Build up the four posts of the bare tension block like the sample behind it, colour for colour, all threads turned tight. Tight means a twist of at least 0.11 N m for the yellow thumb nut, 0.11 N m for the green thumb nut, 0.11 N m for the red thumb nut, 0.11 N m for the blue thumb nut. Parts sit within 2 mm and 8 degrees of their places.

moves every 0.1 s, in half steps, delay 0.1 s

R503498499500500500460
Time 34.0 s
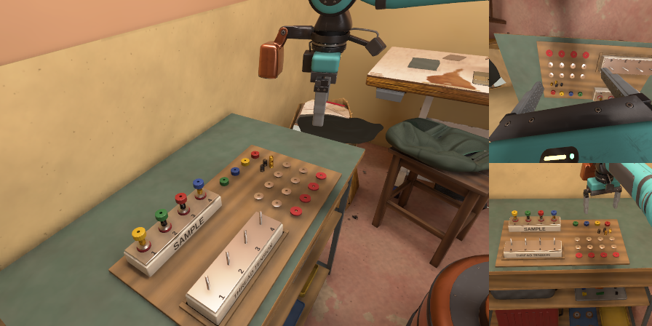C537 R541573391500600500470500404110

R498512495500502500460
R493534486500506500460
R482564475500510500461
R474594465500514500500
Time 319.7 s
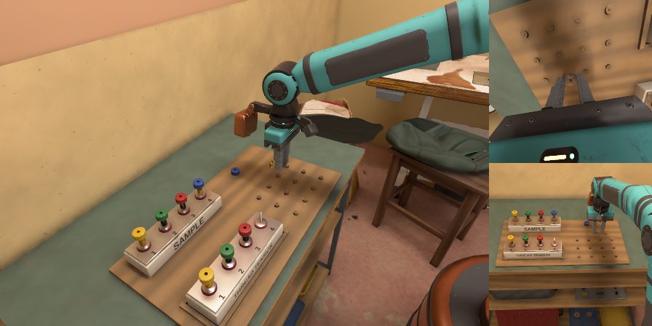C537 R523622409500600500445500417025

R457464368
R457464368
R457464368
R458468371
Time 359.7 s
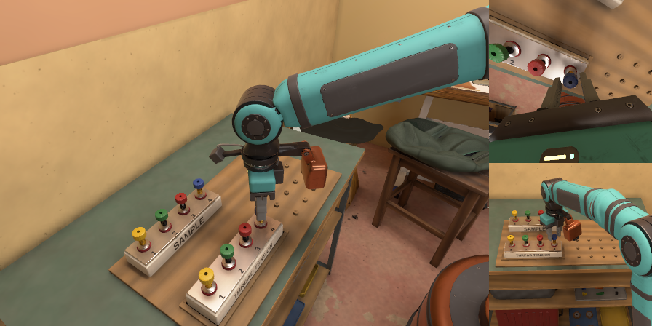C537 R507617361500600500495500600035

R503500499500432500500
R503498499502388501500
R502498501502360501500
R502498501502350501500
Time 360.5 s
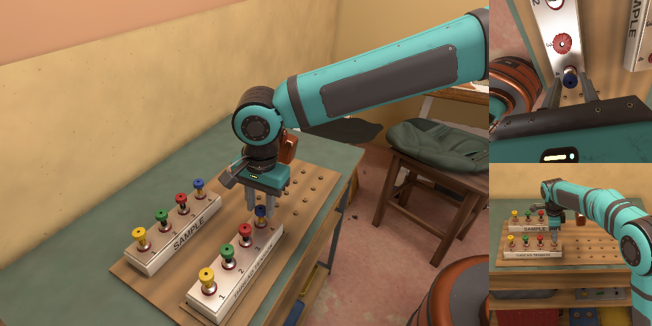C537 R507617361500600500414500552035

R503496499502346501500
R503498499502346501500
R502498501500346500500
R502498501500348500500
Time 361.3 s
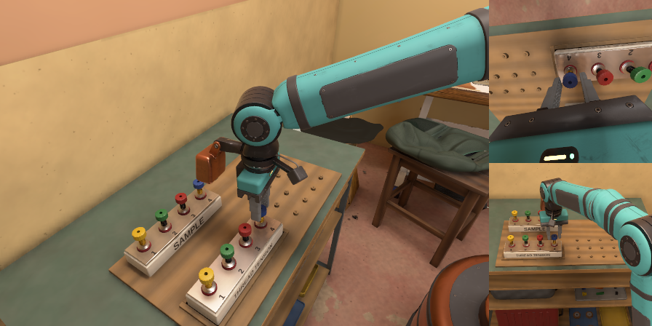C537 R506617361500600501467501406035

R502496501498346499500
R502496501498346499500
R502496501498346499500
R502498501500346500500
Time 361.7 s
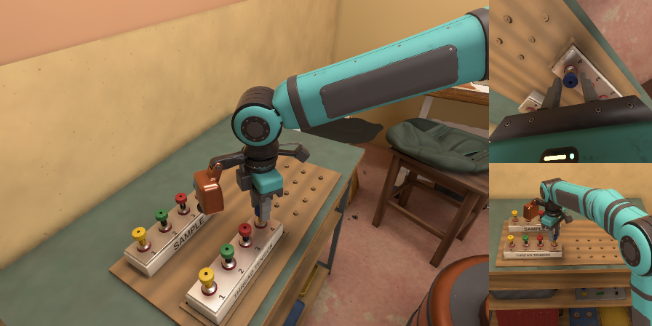C537 R506617361500600500548500412035

R503498499500348500500
R503498499500348500500
R502498501500348500500
R502498501500346500500
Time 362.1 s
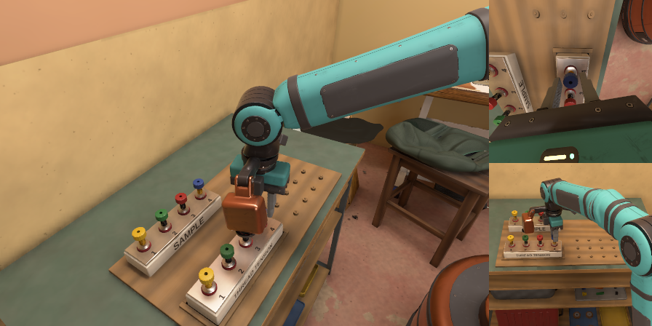C537 R507617361500600500597500476035

R502496501500346500500
R500496500500346500500
R500496500501346498500
R500498500501372498500
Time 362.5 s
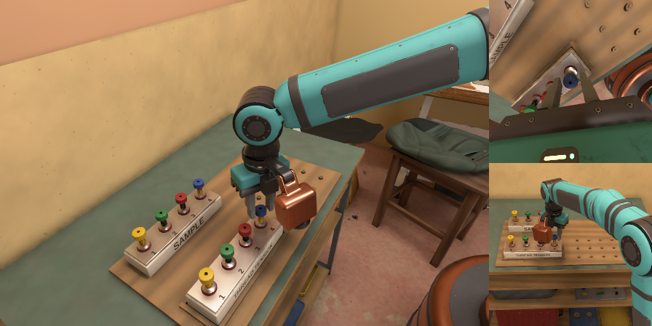C537 R507617361499600500583500556035

R503498499501416498500
R503498499500460500500
hold
R502498501500498500465
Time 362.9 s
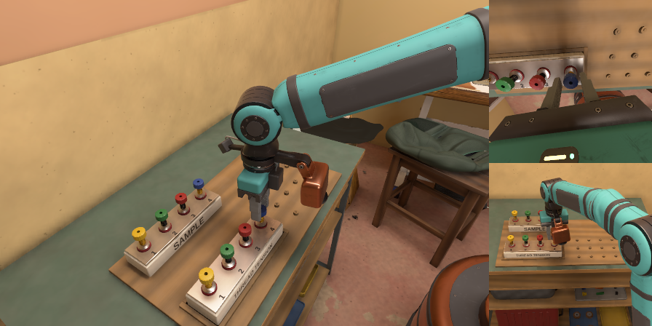C537 R506617361500600500539500592035

R502498501500500500500
hold
hold
hold
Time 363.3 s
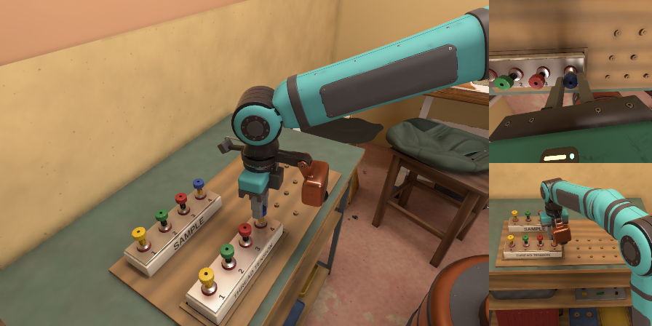C537 R507617361500600500538500592025

hold
R502498501500546500500
R502498501500592500500
R502498501500634500500
R502498501500648500500
R501498498500652500500
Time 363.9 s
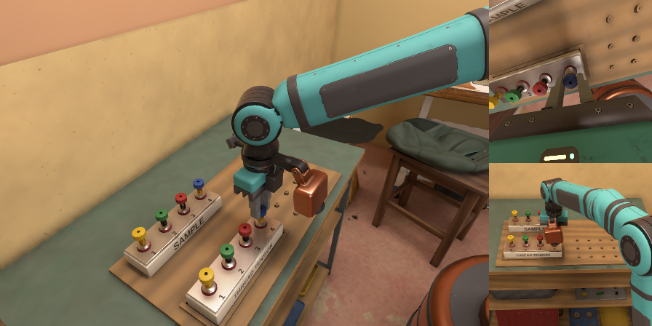C537 R507617361500600500569500573025

R501498498500654500500
R501498498500654500500
R500498500500654500500
R500498500500652500500
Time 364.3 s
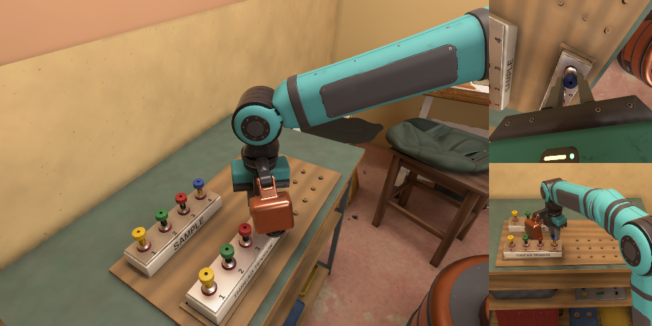C537 R507617361500600500600500498025

R500498500500652500500
R500498500500654500500
R500496500500654500500
R500496500500654500500
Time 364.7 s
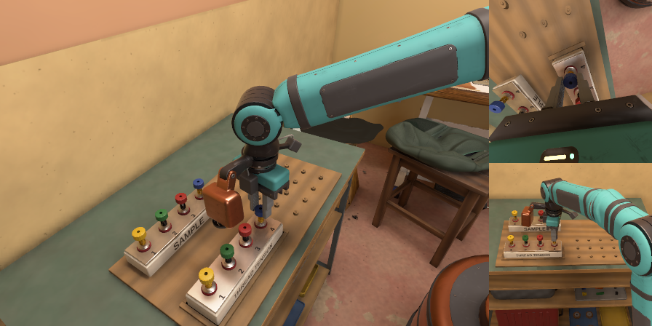C537 R507617361500600500566500425025

R500496500500654500500
R500496500500654500500
R500496500500654500500
R500496500500652500500
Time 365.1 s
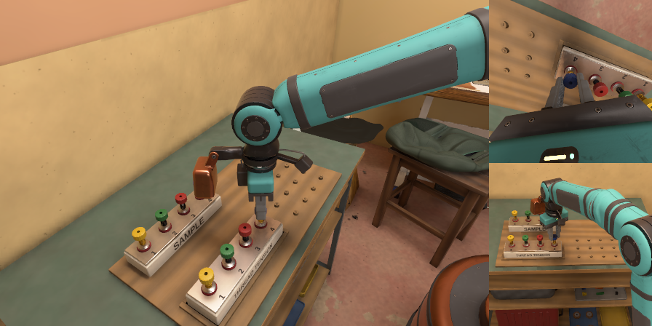C537 R507617361500600500488500401025

R500496500500652500500
R500496500500654500500
R500496500500654500500
R500496500502654501500
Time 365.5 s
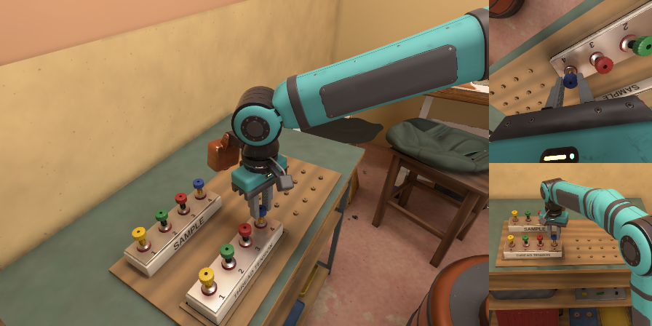C537 R507617361500600500419500442025

R500496500502654501500
R500496500502654501500
R500496500502654501500
R502496501500652500500
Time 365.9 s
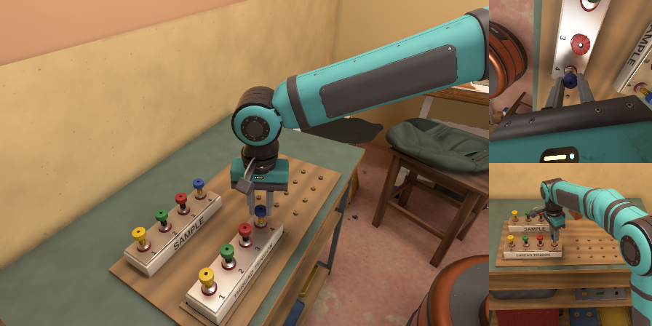C537 R507617361500600500402500522025

R502496501500652500500
R502496501500652500500
R502496501500646500500
R502496501500608500500
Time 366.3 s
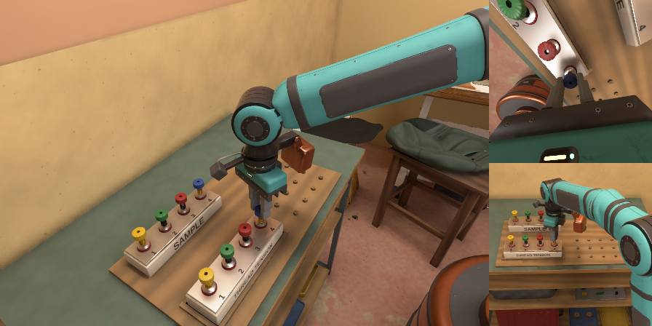C537 R507617361500600500450500587025

R502496501500562500500
hold
hold
hold
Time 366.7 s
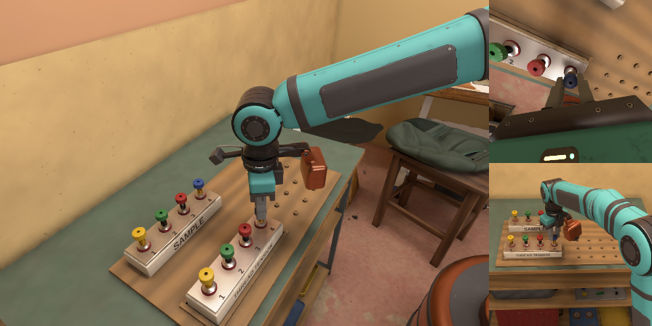C537 R507617361500600500495500600025

hold
R502496501500500500510
hold
hold
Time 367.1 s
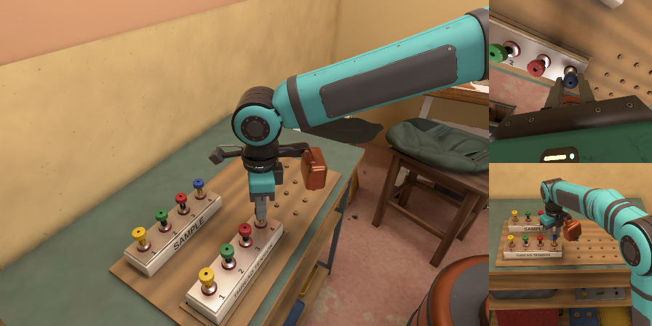C537 R507617361500600500495500600035

hold
R501498498500476500500
R503498499500432500500
R503498499500388500500
R502498501500360500500
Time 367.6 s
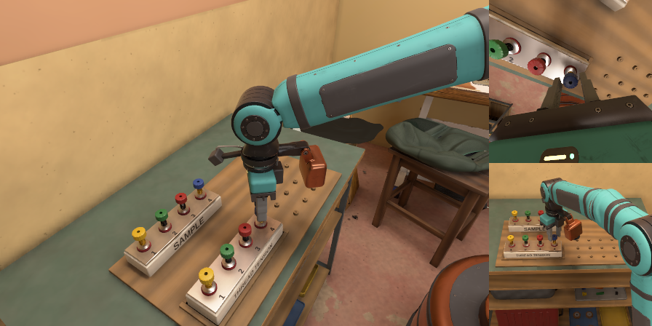C537 R506617361500600500485500599035

R502496501502350501500
R500496500502346501500
R502496501499346502500
R503498499500346500500
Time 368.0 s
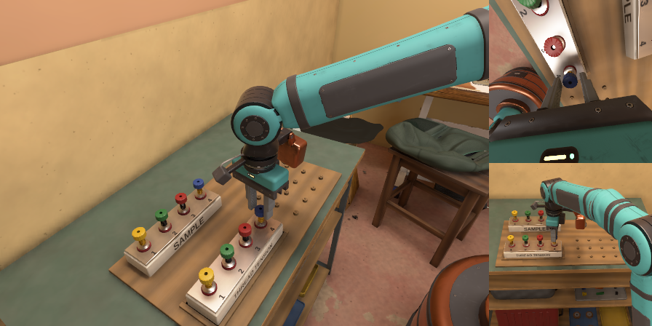C537 R506617361500600500420500560035

R502498501500348500500
R503498499500346500500
R502498501499346502500
R502498501499346502500
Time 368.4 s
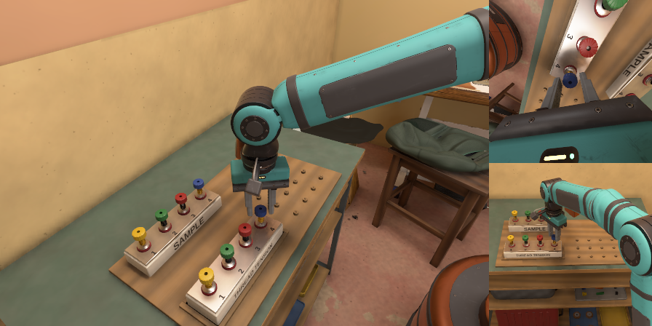C537 R506617361501600500402501481035

R502498501499348502500
R502496501500348500500
R503496499500346500500
R502496501500346500500
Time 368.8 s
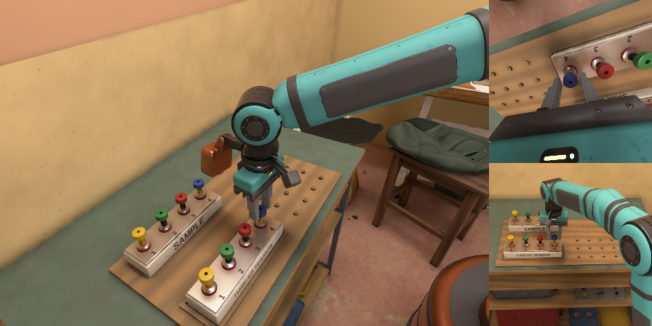C537 R506617361500600500448500415035

R502498501499346502500
R502498501499348502500
R502498501500348500500
R503498499500346500500
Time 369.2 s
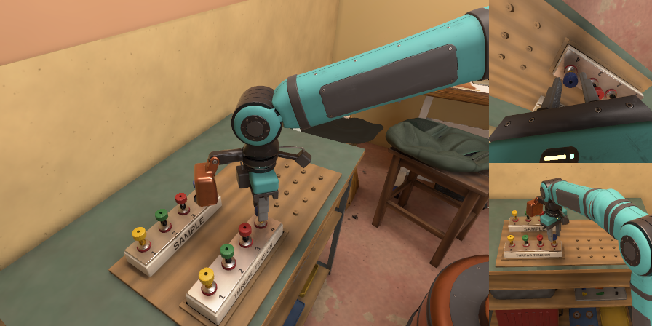C537 R506617361500600500519500402035

R500498500500346500500
R502498501500346500500
R502496501500346500500
R502496501500346500500
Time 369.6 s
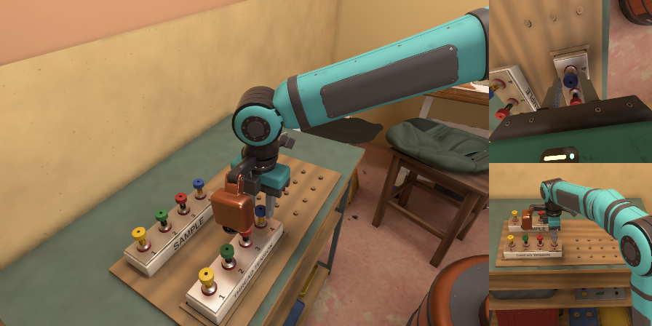C537 R506617361500600500590500457035

R503496499500346500500
R500498500500348500500
R502498501501348498500
R502498501501348498500
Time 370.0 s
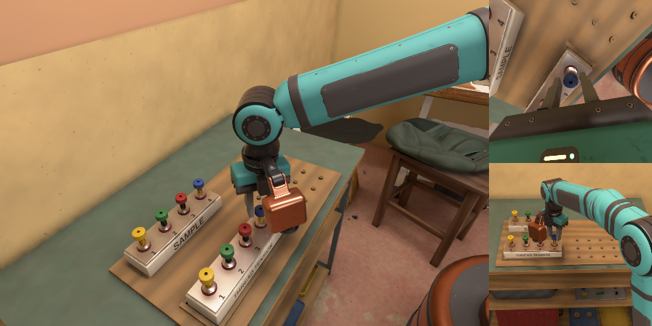C537 R507617361499600500592501538035

R502498501501372498500
R503498499500416500500
hold
hold
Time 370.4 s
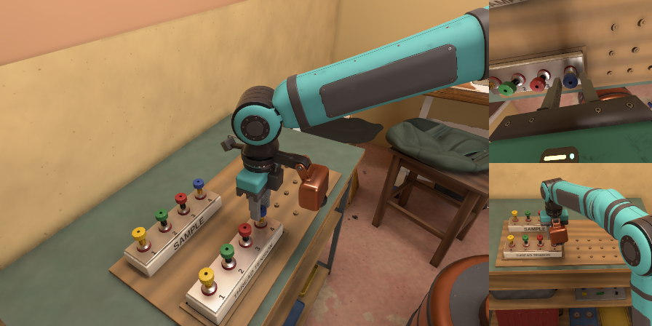C537 R507617361500600500548500588035

R500496500500496500465
hold
hold
hold
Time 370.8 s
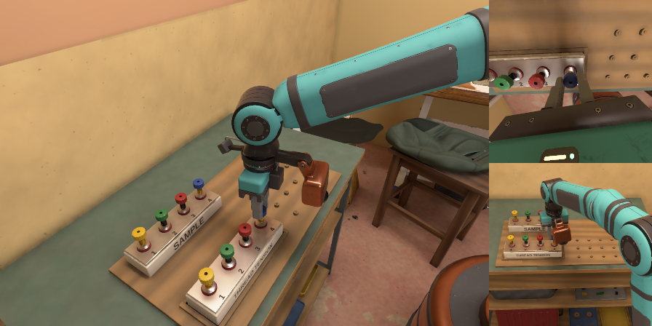C537 R507617361500600500538500592025

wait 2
R500498500500544500500
R500498500500588500500
R500498500500626500500
R500498500502640501500
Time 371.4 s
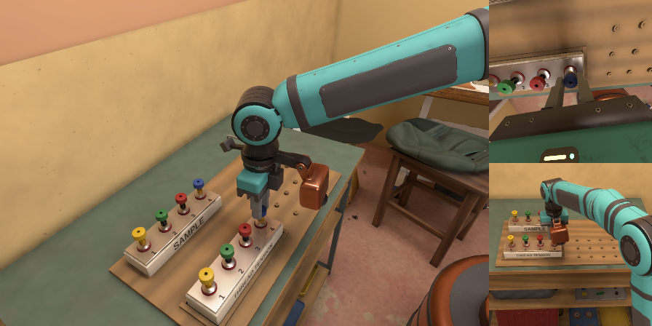C537 R507617361500600500552500585025

R500496500502644501500
R500496500502644501500
R500496500499644502500
R500496500499644502500
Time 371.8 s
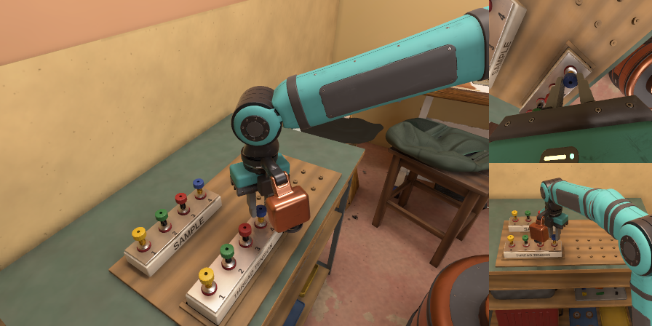C537 R507617361500600500597500526025

R500496500499644502500
R500496500499644502500
R500496500500646500500
R500496500502646501500
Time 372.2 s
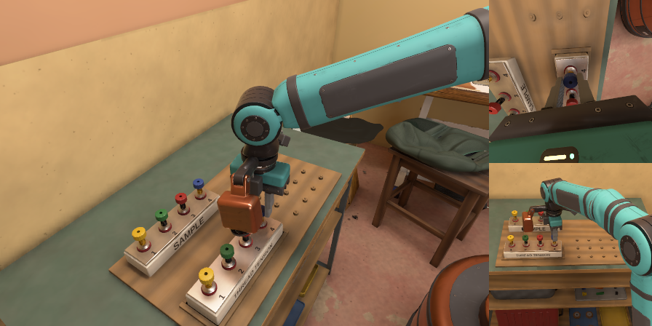C537 R507617361500600500587499451025

R500496500502646501500
R500496500502644501500
R500496500501644503500
R500496500501644503500
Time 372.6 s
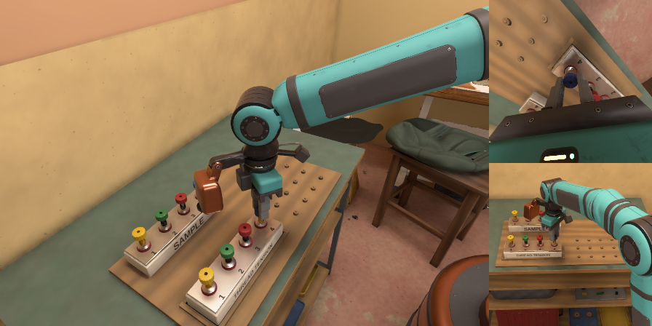C537 R507617361501600500527500404025

R500496500501644503500
R500496500502644501500
R500496500502644501500
R500496500502646501500
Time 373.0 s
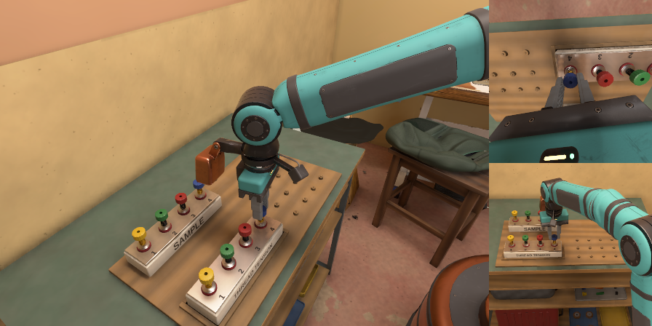C537 R507617361500600500452500412025

R500496500502646501500
R500496500500646500500
R500496500500644500500
R500496500500644500500
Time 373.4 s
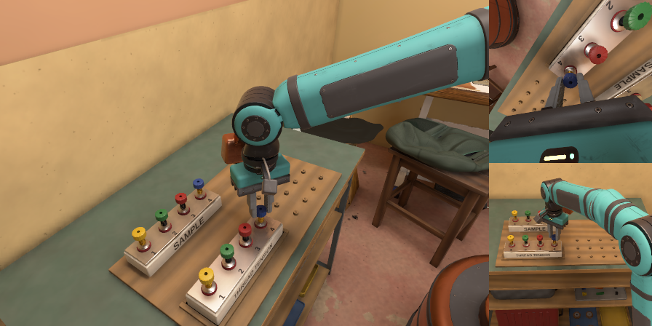C537 R507617361500600500404500471025

R500496500500644500500
R500496500500642500500
R500496500500628500500
R500496500500608500500
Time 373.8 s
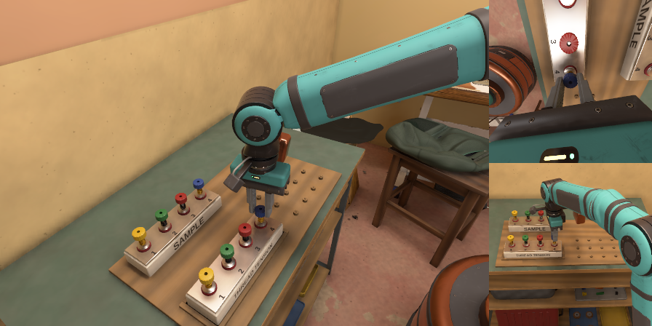C537 R507618361500600500412500547025

R500496500500584500500
R500496500500562500500
R502496501500540500500
hold
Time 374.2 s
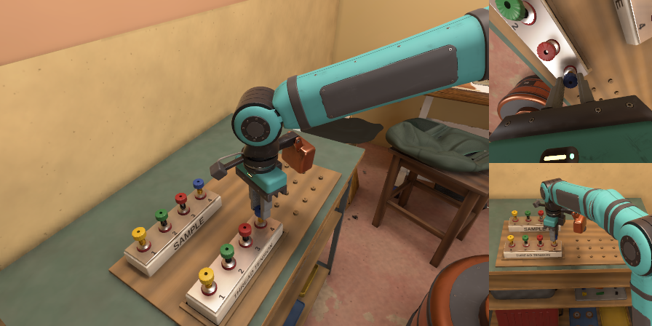C537 R507618361500600500446500584025

R502496501
hold
hold
R502496501500502500513
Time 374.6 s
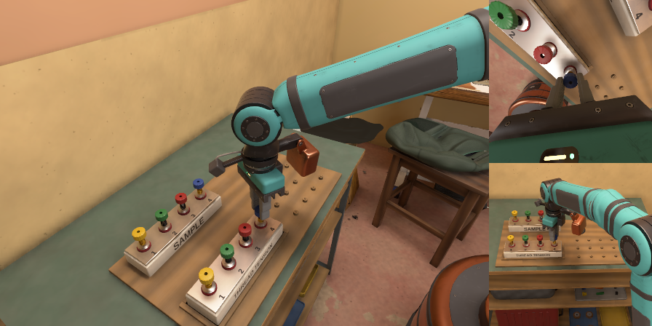C537 R507618361500600500453500588025

hold
hold
hold
hold
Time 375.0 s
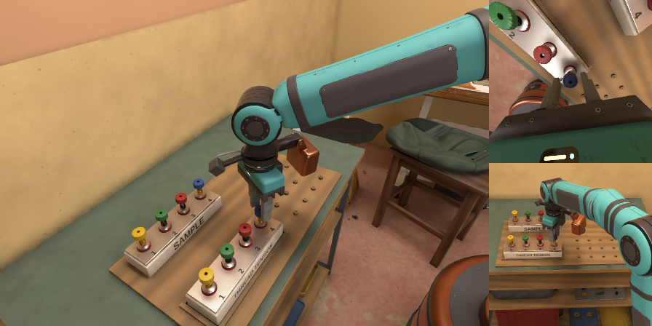C537 R507617361500600500454500589038

hold
R503472499
R503444499499500502522
R503408499
R502386501
R500382500500500500500
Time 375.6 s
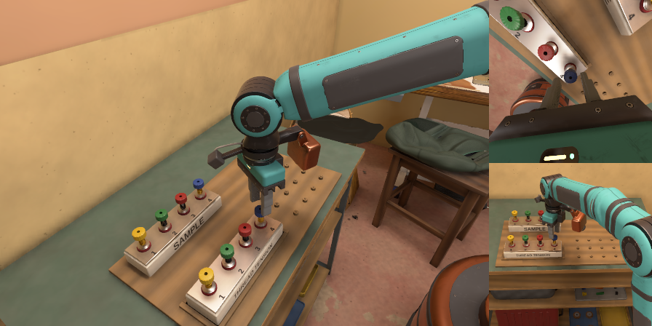C537 R507611361500600500454500589038

R502392501
R503416499
R502438501
R502462501
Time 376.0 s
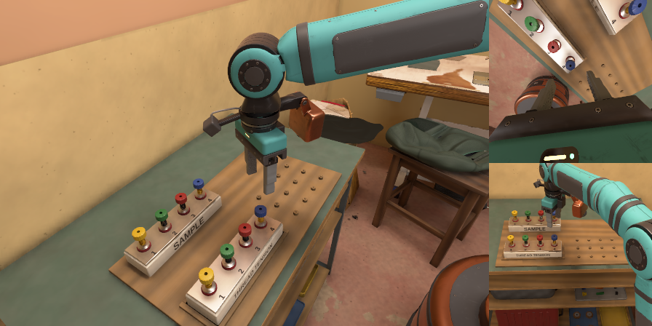C537 R507594361500600500454500589060

hold
hold
hold
hold
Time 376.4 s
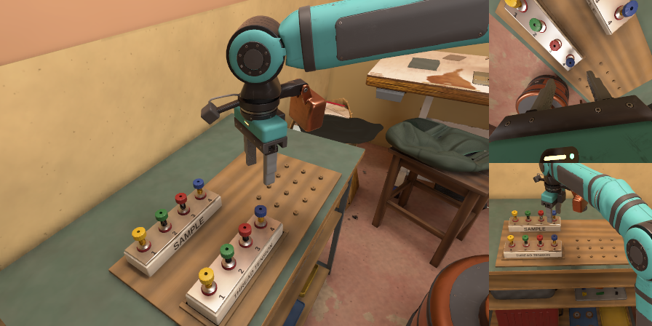C537 R507590361500600500454500589060

hold
hold
hold
hold
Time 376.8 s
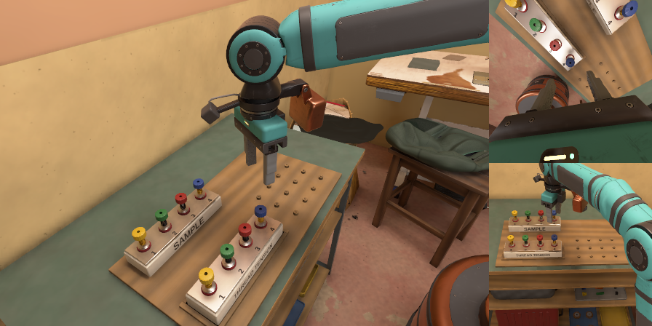C537 R507590361500600500454500589060

hold
hold
hold
hold
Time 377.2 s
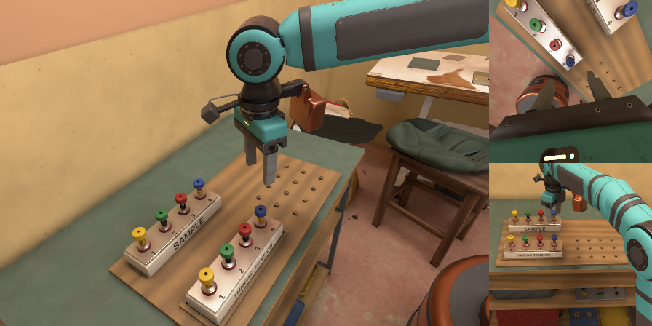C537 R507590361500600500454500589060

done
